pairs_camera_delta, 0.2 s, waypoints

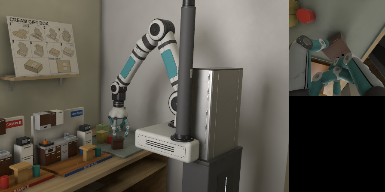R -145 205 1648, -3 99 14, 39 14 -91, 74, tips 0 -41 147, -13 4 121, 28 38 147, -27 38 147, 20 7 93. Base. Camera 534, 3 -99 -14

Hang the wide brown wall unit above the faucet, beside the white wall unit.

position x=+0 y=+15 z=+2 rotation rx=+0.1 ry=+1.1 rz=+0.6 grip=+1 thumb thumb_x=+0 thumb_y=+0 thumb_z=+1 index index_x=-1 index_y=+1 index_z=-2 middle middle_x=+0 middle_y=+0 middle_z=+0 ring ring_x=+0 ring_y=+0 ring_z=+0 little little_x=+0 little_y=+0 little_z=+1 | base forward=+0 left=+0 turn_left=+0.0
